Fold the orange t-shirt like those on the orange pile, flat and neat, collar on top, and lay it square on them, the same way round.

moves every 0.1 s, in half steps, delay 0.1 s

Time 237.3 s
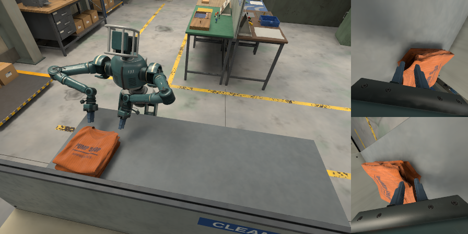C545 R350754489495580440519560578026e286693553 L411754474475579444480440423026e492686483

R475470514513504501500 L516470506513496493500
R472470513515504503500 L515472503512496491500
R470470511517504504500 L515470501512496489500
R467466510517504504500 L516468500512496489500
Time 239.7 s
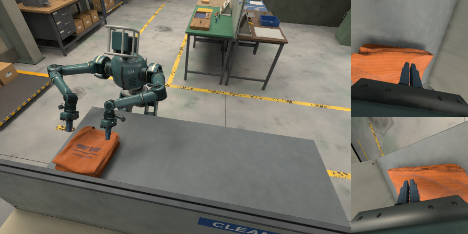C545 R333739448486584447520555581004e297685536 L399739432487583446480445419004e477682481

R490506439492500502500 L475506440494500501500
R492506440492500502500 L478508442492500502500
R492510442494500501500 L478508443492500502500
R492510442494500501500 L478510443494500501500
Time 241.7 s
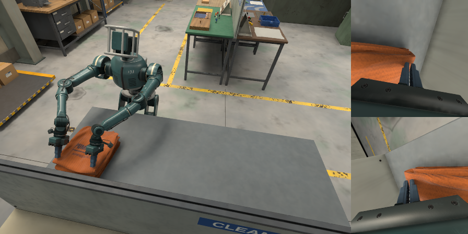C545 R326753412485578440519562576004e317699517 L386752396485579440481438424004e447700482

hold
hold
hold
hold
R500502498 L500502498
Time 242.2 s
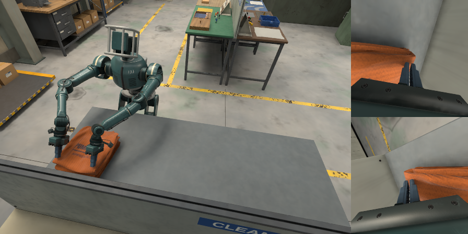C545 R326753412485579440519562576004e317699517 L386752396485579440481438424004e447700482

R500506498 L500506498
R501510498 L500512498
R499512496 L500512498
R499512496 L500512498
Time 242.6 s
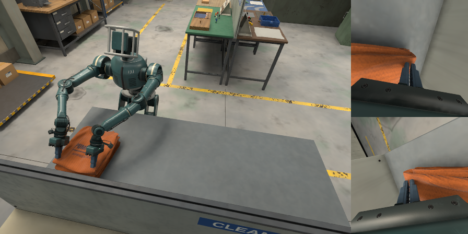C545 R326755411485579440519562576004e318700516 L386754396485579440481438424004e446701482

R500510498 L500510498
R500510498 L500510498
R498510499 L500510498
R500510498 L499512496
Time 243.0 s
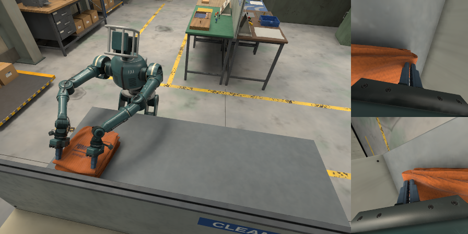C545 R326757411485579440519562576004e319701516 L386757395485579440481438424004e445703482

R500510498 L499510496
R499512496 L500510498
R499512496 L500512498
R500512498 L500512498
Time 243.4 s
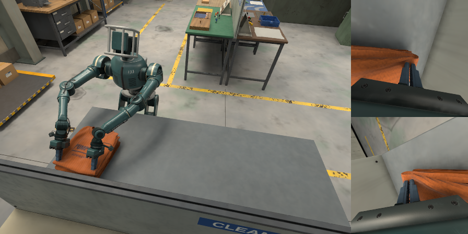C545 R326759410485579440519562576004e320703515 L386759395485579440481438424004e443705483

R500512498 L500512498
R499514496 L499512496
R500502498 L500502498
hold
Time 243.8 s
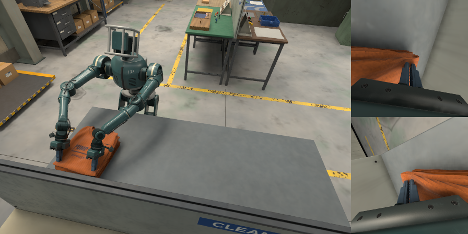C545 R326760410485578440519562576004e320703515 L386760395485579440481438424004e442706484

R500504500
hold
hold
hold
L500502500
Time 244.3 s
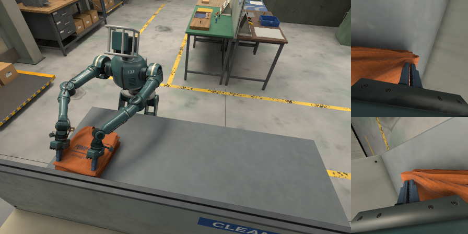C545 R326760410485578440519562576004e320703515 L386760394485579440481438424004e442705484

R500504500 L500506500
R500506500502500500500 L501510498502500500500
L500510498
R500504500502498500500
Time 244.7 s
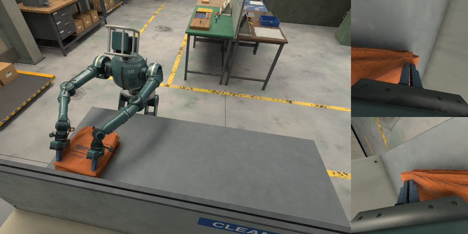C545 R326760410485579440519562576004e320703515 L386760394485579440481439423004e441706484

R500498502 L502500500
R500488502 L502490501
R500478502 L501478504
R501468504 L501466506
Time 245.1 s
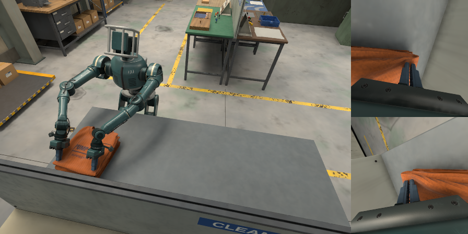C545 R326757410485579441518561577004e319702515 L386758395485579441481439423004e444704483

R501468506 L502464508
R502470508498500500500 L502466510498500500500
R503470512 L505470513496500501500
R504470516496500501500 L506470515
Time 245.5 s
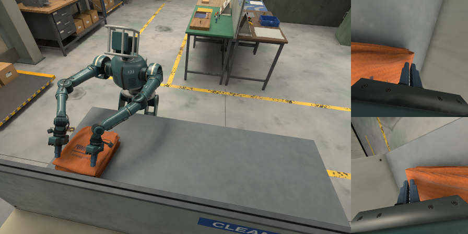C545 R327750412485578440518562576004e316697517 L387750397485578439481437424004e450698481

R503470520 L505468519498500500500
R503474520498500500500 L505470519498500500500
R503482512 L505482513498500500500
hold
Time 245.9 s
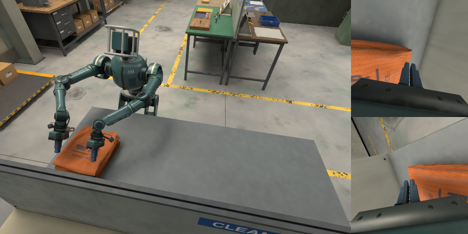C545 R328745416485577438518564575004e312694520 L388744401484577438481436425004e456693480

hold
hold
hold
hold
R502490526502500500540 L510490524502500500540
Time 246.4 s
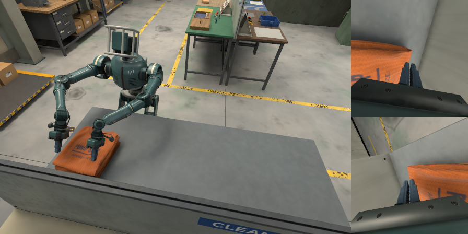C545 R328745416485577438518564575004e312694520 L388744401484577438481436425004e456693480

R502480553504500499540 L522480550506500499540
R503474563506500499540 L528476559506500499540
R503478563506500499540 L528480557506500499540
R502480561505500497540 L528482557508500498540
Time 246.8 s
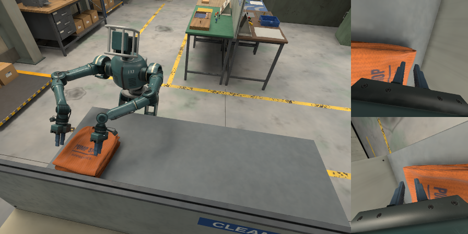C545 R328740429485579441519561577035e303690528 L393740413485579441481439423032e467687479

R502480561505502497540 L528480557508500498540
R505482563508502498540 L528482557506498499540
R504482561508500500540 L528484557506498499540
R504486561506500499540e477482534 L526486558508500498540
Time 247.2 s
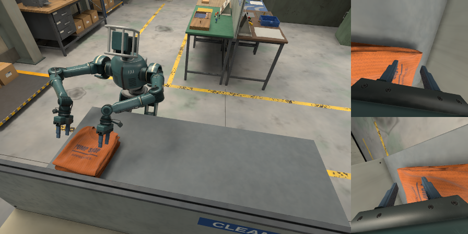C545 R329736443486582445520557580071e297687536 L399736425486582444481442421068e477683481

R504488561506500499539 L526488558507500496540
R504492561508500498500 L526490558505500497533
R506494560508500498500 L528494557506500499500
R507494562506500499500 L528496555508500498500
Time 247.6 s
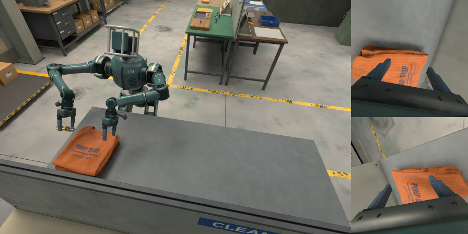C545 R330734456487585448521553582107e292684544 L405734438487584448480446418104e485680483

R507496562506500499500 L528496555508500498500e529486511
R504498561508500498500 L528498557506500499500e528486512
R504496561508500498500 L528498557508500498500e529490511
R507496562508500498500 L528498555508500498500
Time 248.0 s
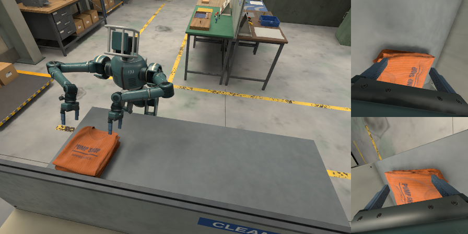C545 R332733470488587452521549584110e288684552 L411733451488587452479451415110e492677485

R507498562506500499500 L528498555508500498500
R506498560506500499500 L528498557506500499500
R506498560508500498500 L530498557505500497500
R507500562508500498500 L529498555507500496500
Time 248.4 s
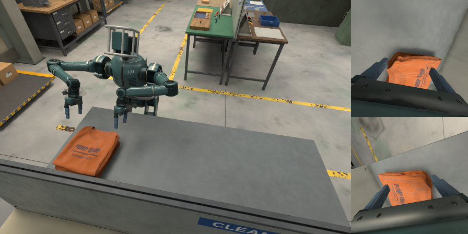C545 R333732484489589456522545587110e285685559 L418733464489589456479455413110e498676488

R507500562508500498500e490498535 L529498555508500498500
R507498562508500498500e492498535 L530500557508500498500
R509498562506500499500e492502535 L530500557508500498500
R509500562506500499500 L528500555506500499500
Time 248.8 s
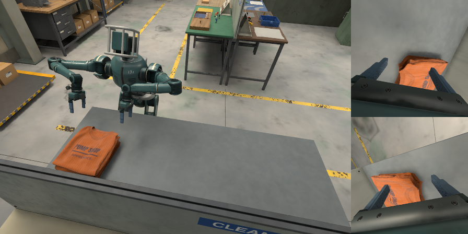C545 R335732498490591461522541589110e283685568 L424732476490592461478460411110e504675491

R508500558508500498500 L527500551506500499500e520492514
R504500534 L518500531
R500502510 L506500509
hold
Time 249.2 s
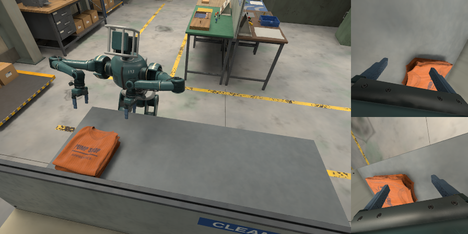C545 R336732506491593463522538590110e282686572 L428732483491593463478462410110e507674493

hold
hold
hold
hold
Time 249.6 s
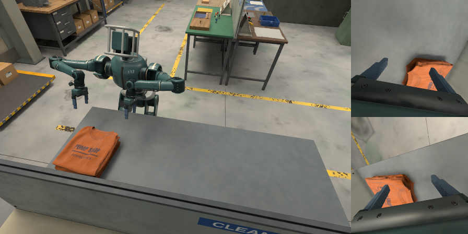C545 R336732506491593464522537590110e282686572 L428732483491593464478462410110e507674493

hold
hold
hold
hold
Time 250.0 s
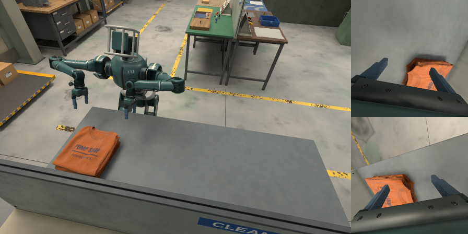C545 R336732506491593464522537590110e282686572 L428732483491593464478462410110e507674493

done
